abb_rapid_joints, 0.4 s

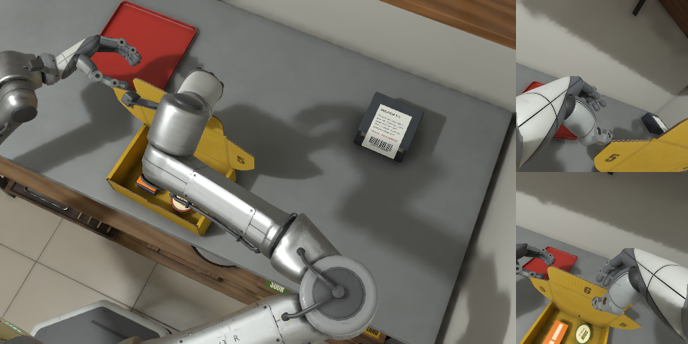R joints 81 68 -73 131 57 -68 100, 614 -126 284, 2 31 -95, 100 -7 0, 32, tips 15 27 134, 25 74 136, 6 75 135, -11 75 131. L joints 24 21 -18 114 38 -55 71, 680 63 180, 13 -90 -41, -99 -14 0, 50, tips 13 -18 134, 25 -84 136, 6 -84 135, -11 -84 131. Torso joints 749. Base. Camera 202 -469 1253, 33 16 -93, 42 -91 -1
T_ROB_R: MoveAbsJ [81.1,67.9,-73.1,130.9,57.1,-67.5,99.6], vmax, fine, tool0;
T_ROB_R: g_MoveTo 31.8;
T_ROB_R: Set_thumb [14.7,26.7,133.9];
T_ROB_R: Set_index [25.2,74.5,135.5];
T_ROB_R: Set_middle [6.2,74.9,135.3];
T_ROB_R: Set_ring [-11.0,75.1,131.3];
T_ROB_L: MoveAbsJ [24.4,20.5,-17.7,113.6,38.5,-54.9,70.8], vmax, fine, tool0;
T_ROB_L: g_MoveTo 49.6;
T_ROB_L: Set_thumb [13.2,-18.0,134.4];
T_ROB_L: Set_index [24.8,-83.5,135.6];
T_ROB_L: Set_middle [6.2,-84.1,135.3];
T_ROB_L: Set_ring [-11.2,-84.4,131.1];
Set_torso [748.9];
Set_base [0.0,0.0,0.0];

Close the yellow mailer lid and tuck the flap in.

T_ROB_R: MoveAbsJ [81.5,59.9,-76.1,129.1,51.7,-70.2,105.4], vmax, fine, tool0;
T_ROB_R: g_MoveTo 31.9;
T_ROB_R: Set_thumb [14.4,26.5,133.9];
T_ROB_L: MoveAbsJ [24.6,19.9,-18.0,114.0,37.5,-55.5,71.4], vmax, fine, tool0;
T_ROB_L: g_MoveTo 49.9;
T_ROB_L: Set_thumb [13.3,-18.0,134.6];
T_ROB_L: Set_index [24.5,-83.0,135.5];
T_ROB_L: Set_middle [6.2,-84.5,135.3];
Set_torso [746.6];
Set_base [-0.2,-0.1,0.0];
